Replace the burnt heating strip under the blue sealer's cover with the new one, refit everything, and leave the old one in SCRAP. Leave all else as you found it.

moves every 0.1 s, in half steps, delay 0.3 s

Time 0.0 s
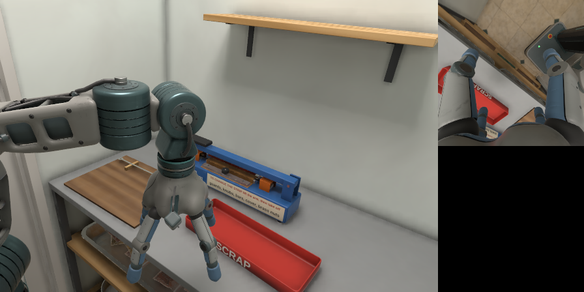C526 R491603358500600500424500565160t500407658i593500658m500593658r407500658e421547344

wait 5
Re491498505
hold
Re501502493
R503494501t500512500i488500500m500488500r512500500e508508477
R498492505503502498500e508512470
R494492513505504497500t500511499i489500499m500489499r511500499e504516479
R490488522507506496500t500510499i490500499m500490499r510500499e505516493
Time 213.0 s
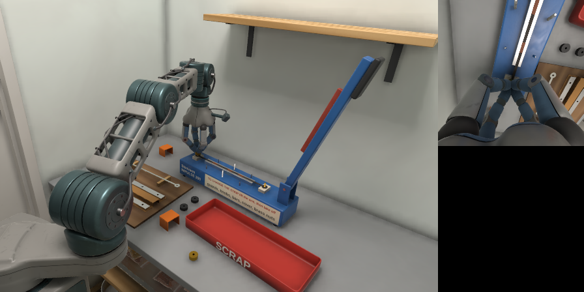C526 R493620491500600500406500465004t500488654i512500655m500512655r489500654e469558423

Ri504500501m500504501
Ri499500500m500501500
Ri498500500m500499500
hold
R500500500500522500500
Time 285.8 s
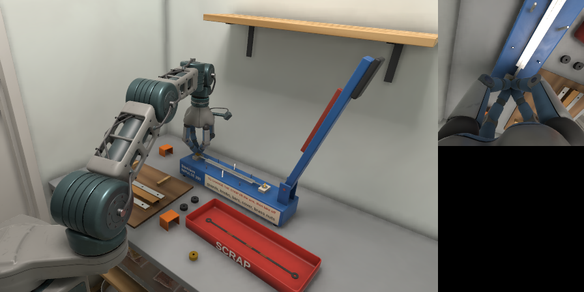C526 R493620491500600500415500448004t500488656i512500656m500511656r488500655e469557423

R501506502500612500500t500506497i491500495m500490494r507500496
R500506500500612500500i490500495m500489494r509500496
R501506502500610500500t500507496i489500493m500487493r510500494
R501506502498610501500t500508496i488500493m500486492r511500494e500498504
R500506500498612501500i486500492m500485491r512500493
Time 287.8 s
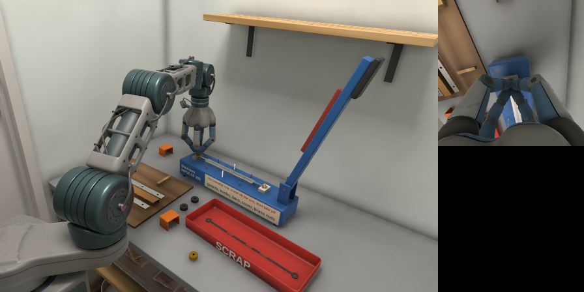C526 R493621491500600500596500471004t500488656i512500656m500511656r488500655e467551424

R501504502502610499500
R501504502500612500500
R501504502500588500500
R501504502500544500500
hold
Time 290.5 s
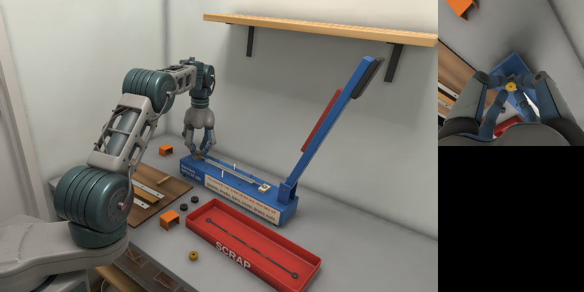C526 R493621491500600500593500464025t500478657i522500657m500522657r478500658e467552424

R500500500500390500500
R498500501500390500500
R498500501500390500500e503508501
R500500500500390500500
R502500499500390500500
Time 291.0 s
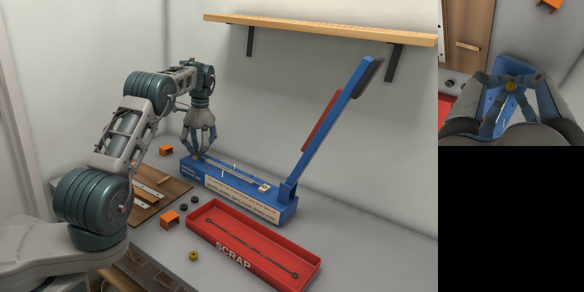C526 R493621491500600500579500561025t500478657i522500657m500522657r478500658e467553423

R500500500500390500500
R499500498500390500500e503508501
R499500498499390498500
R500500500499390498500
R499498503500390500500e504506502
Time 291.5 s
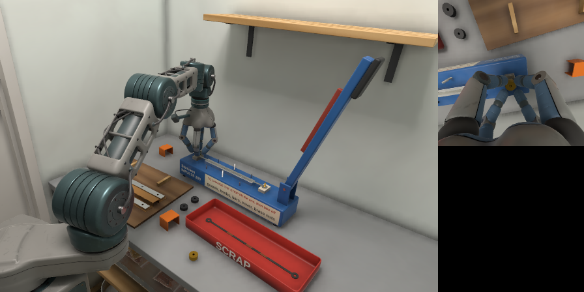C526 R493621491500600501489499599025t500478657i522500657m500522657r478500658e468555423

R500500500500390500500
R502502499500390500500
R500500500500390500500
R498500501500390500500
R500500500500392500500
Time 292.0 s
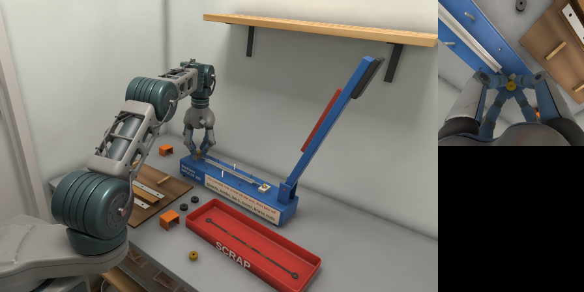C526 R493621491500600500409500542025t500478657i522500657m500522657r478500658e468556423

R500500500500392500500
R500500500500414500500
R500500500502458499500
hold
R500500500500500500500
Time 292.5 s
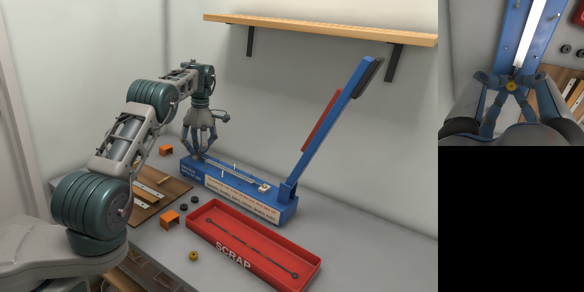C526 R493621491500600500413499450025t500478657i522500657m500522657r478500658e469558423

R500500500
hold
Rt500510500i490500500m500490500r505500500
hold
Rt500505500i495500500m500495500r505500500
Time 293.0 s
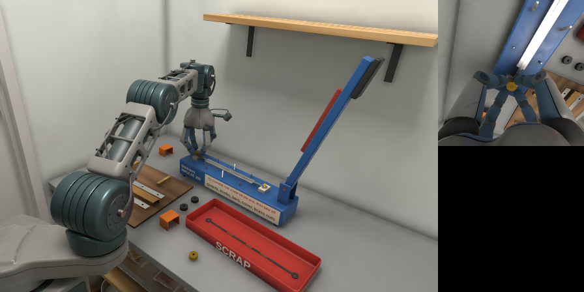C526 R493621491500600500416500446025t500478657i522500657m500522657r478500658e469558423

Rt500498499i501500499m500501499r505500500
Rt500503498i496500498m500495498r501500499
Rt500509497i487500495m500488495r507500496
Ri487500495
hold
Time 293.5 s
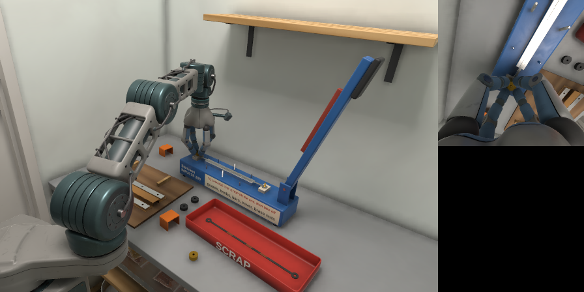C526 R493621491500600500416500446017t500483658i519500658m500518658r483500658e469558423

R498506501500524500500m500492496r504500498
R498506501500566500500t500504498i493500497m500493497r505500498e499502503
R498506501498598501500t500505497i492500496m500492496r506500497
R499506503498610501500i491500495m500490495r507500497
R499506503500612500500t500506497i490500495r508500496e498498501
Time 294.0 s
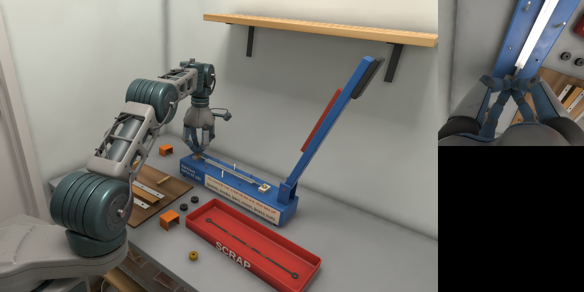C526 R493621491500600501406500466004t500489656i511500656m500512656r488500655e468557423

R499506503500612500500t500507497i489500494m500488494r509500496
R499506503500612500500t500508496i488500493m500487493r510500495
R501506502500612500500i486500492m500486492r511500494
R501506502500610500500t500509495i485500492m500485492r512500493e500500500
R501506502500610500500t500510494i484500490m500484490r513500492
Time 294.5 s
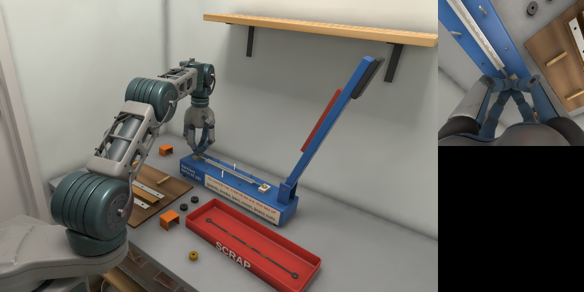C526 R493621491500600500422500562003t500489656i511500656m500511656r488500655e468556423

R501506502500612500500t500511494i483500490m500483490r515500492
R501506502500612500500t500511493i482500489m500482489r516500491
R501506502500612500500t500512493i481500488m500480488r517500490
R501506502501612502500t500513492i480500487m500479487r518500489
R501506502501612502500t500514492i479500486m500478486r519500488
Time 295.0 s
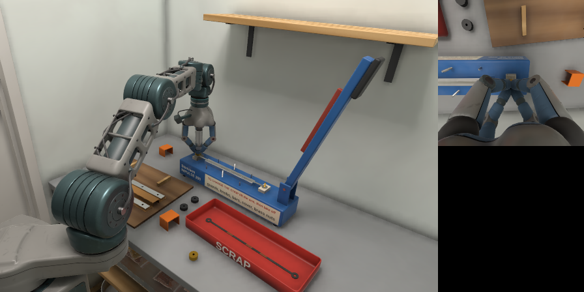C526 R493621491501600500512500599003t500489656i511500656m500511656r488500655e467555423

R501506502500612500500e499500503
R501506502500612500500t500515491i477500485m500476485r521500487
R501506502500612500500i476500484m500475484r522500486
R501506502500612500500t500517490i475500483m500474483r523500485
R501506502500612500500
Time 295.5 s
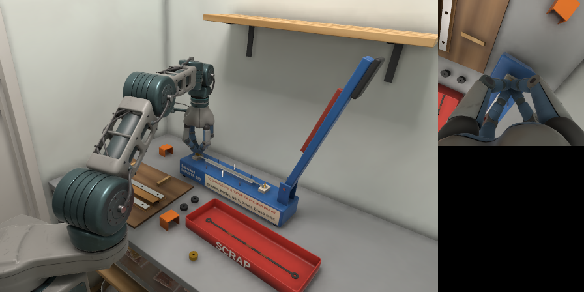C526 R493621491500600500591499541003t500489656i511500656m500511656r488500655e467553423

R500506500501612502500
R500506500501610502500e504498500
R500506500500610500500
R500506500500612500500
R500506500500614500500i475500482m500474482r523500484e500498500
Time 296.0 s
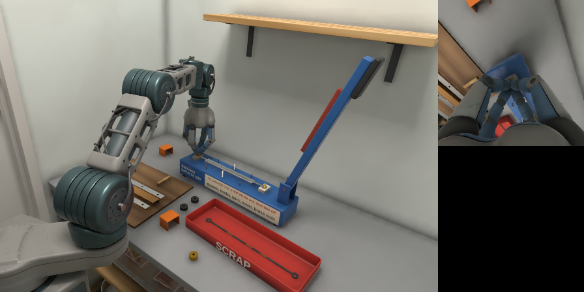C526 R493621491500600500583500444003t500489656i511500656m500511656r488500655e467552424

R500506500500614500500
R500506500500588500500
R500506500500546500500
hold
hold
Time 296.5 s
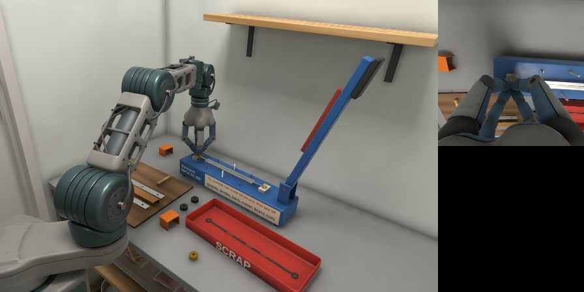C526 R493621491500600500503500400002t500489656i511500656m500511656r489500655e466550424

R500504500t500516490i475500483m500475483r523500485
R500502500t500510493i483500489m500483488r515500490
R500500500t500497499i500500497m500500497r500500498
R500496500t500487501i512500501m500512501r488500502
R500488500t500487502i514500502m500513502r487500503
R501480497500498500500
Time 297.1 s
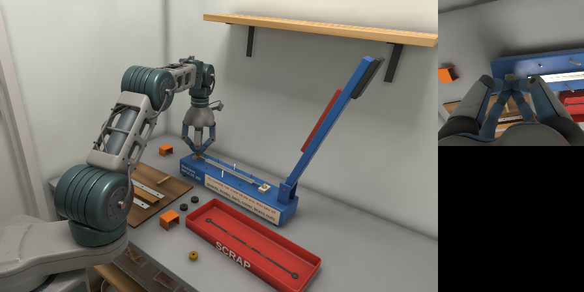C526 R493621491500600500497500400003t500489655i511500655m500511655r488500655e466550424

R502476478500480500500
R501476453500458500500
R503492425500430500500
R506510405498410501500e503474413
R505520396498402501500
